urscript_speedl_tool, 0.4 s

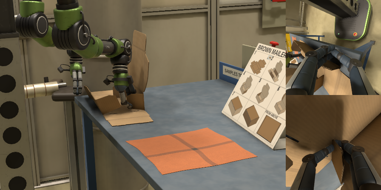R -70 514 1870, 25 93 26, 34 -34 88, 0, tips 0 -5 142, 12 10 146, -12 7 146. L -315 502 2080, 8 71 -70, -22 70 68, 0, tips 0 4 145, 12 -4 146, -12 -5 146. Base. Camera 536, -1 25 97, 100 4 0

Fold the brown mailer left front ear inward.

speedl(in_tool([0.000, 0.000, 0.000, 0.00, 0.00, 0.00]), a=5) # right
rq_move(255) # right
set_thumb([0.000, -0.004, 0.002]) # right
set_index([0.000, 0.000, 0.000]) # right
set_middle([0.000, -0.003, -0.003]) # right
speedl(in_tool([-0.031, -0.010, 0.014, 0.00, -0.02, -0.02]), a=5) # left
rq_move(255) # left
set_thumb([0.000, 0.000, 0.000]) # left
set_index([0.000, 0.001, -0.002]) # left
set_middle([0.000, 0.000, 0.000]) # left
set_base([0.000, 0.000, 0.000])
